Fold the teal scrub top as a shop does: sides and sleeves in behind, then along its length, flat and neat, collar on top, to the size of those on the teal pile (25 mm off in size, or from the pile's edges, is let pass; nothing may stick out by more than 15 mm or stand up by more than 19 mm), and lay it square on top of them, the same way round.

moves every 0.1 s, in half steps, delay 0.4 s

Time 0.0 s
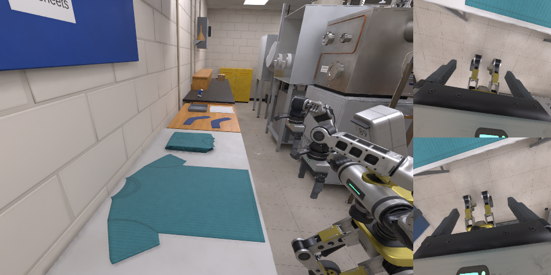C524 R605601456500600500509500600110e660567498 L598611394500600500509500600110e642569338

hold
R500496500 L500496500
R500486500e500486500 L500486500e500486500
R500472500e500470500 L500472500e500470500
R500458500e500460500 L500458500e500460500
R500448500e499458498 L500448500e501458502
R500450500e499458498 L500450500e501458502
R500456500e501458498 L500456500e500458500
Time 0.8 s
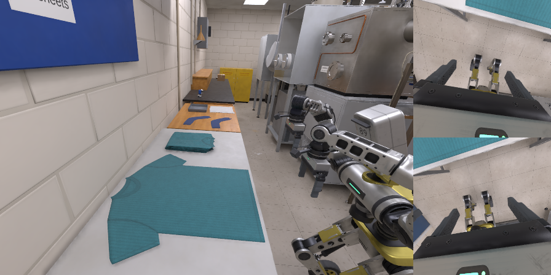C524 R605599456500600500509500600110e660566498 L598610393500600500509500600110e642569338

R500460500e500458500 L500460500e500458500
R500460500e500458500 L500460500e500458500
R500462500e500458500 L500460500e500458500
R500458500e500458500 L500458500e500458500
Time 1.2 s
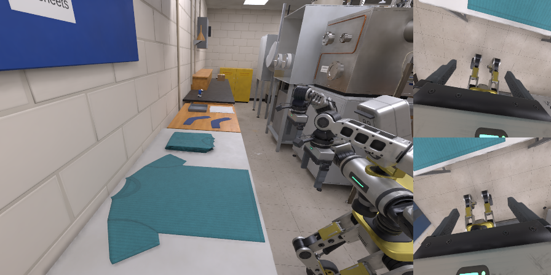C524 R605588456500600500509500600110e660557497 L598598393500600500509500600110e642560338

R500458500e500458500 L500458500e500458500
R500458500e500458500 L500460500e500458500
R500462500e499458502 L500462500e501460498
R500466500e499460502 L500466500e499460498
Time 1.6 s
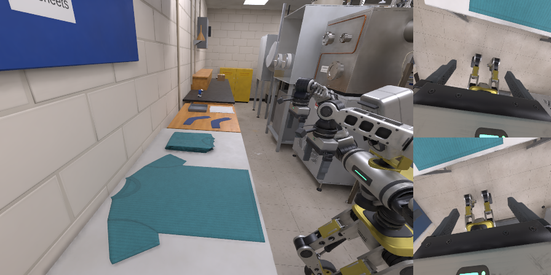C524 R605580456500600500509500600110e660548497 L598591393500600500509500600110e642550338

R500476500e501464504 L500476500e499464496
L500488500
hold
L500500500
